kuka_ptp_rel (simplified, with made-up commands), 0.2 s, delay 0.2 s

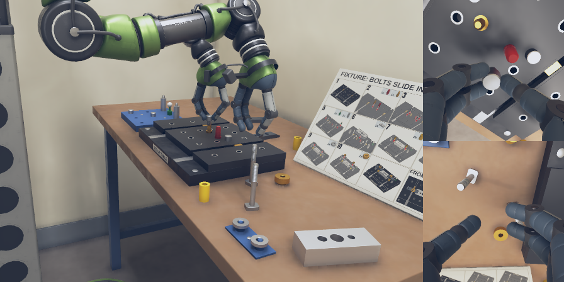R joints 2 -14 116 -39 -92 -106, 382 -299 173, 0 0 -100, -17 99 0, 26, tips 0 -22 146, 12 21 146, -12 21 146. L joints -32 -4 98 15 -57 156, 424 -20 121, -1 1 -100, 62 -78 -1, 10, tips 0 15 145, 12 -13 146, -12 -13 146. Torso joints 795. Base. Camera -80 -953 413, 46 83 -33, 88 -47 5

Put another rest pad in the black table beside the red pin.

R: GRIP(26.7)
L: PTP_REL {A1 -0.22, A2 0.41, A3 -1.85, A4 0.07, A5 1.45, A6 -0.11}
L: GRIP(0.0)
